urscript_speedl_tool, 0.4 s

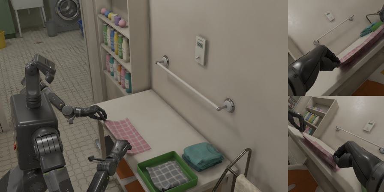R -137 1046 1247, 24 66 71, 29 -74 60, 0, tips 16 49 120, 20 56 125, 3 54 125, -13 49 122, -27 51 110. L -272 1048 1523, 73 68 4, -68 74 -3, 0, tips 10 -43 124, 22 -48 125, 1 -53 128, -13 -46 122, -27 -49 109. Base. Camera 1841, -1 50 86, 100 2 0

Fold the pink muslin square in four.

speedl(in_tool([-0.039, 0.117, -0.035, 0.25, 0.15, 0.19]), a=5) # right
rq_move(255) # right
set_thumb([0.001, 0.004, 0.000]) # right
set_index([0.000, 0.000, 0.000]) # right
set_middle([0.002, -0.002, 0.000]) # right
set_ring([0.000, 0.000, 0.000]) # right
set_little([0.000, -0.002, 0.000]) # right
speedl(in_tool([-0.030, -0.123, -0.028, -0.31, 0.09, -0.10]), a=5) # left
rq_move(255) # left
set_thumb([0.000, 0.000, 0.000]) # left
set_index([0.000, 0.000, 0.000]) # left
set_middle([0.000, 0.000, 0.000]) # left
set_ring([0.000, 0.000, 0.000]) # left
set_little([0.000, 0.000, 0.000]) # left
set_base([0.000, 0.000, 0.000])
